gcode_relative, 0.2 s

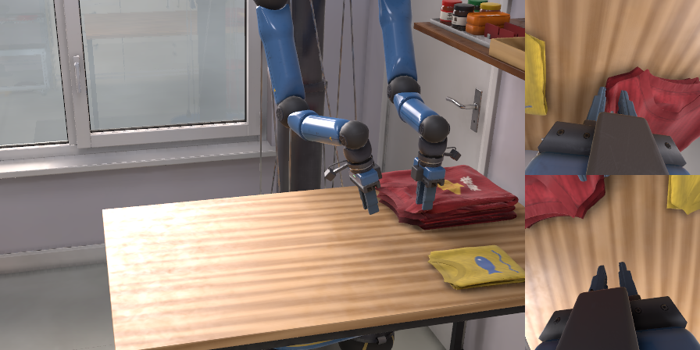R 558 -125 94, 4 28 -96, 99 -12 0, 24. L 578 39 85, -5 0 -100, -99 12 5, 26. Base. Camera 2070 -1130 944, -84 38 -39, 41 91 1

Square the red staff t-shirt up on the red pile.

T2 G91 G1 X-3.8 Y8.0 Z16.4 A-0.1 B-0.3 C-0.3 S26.0
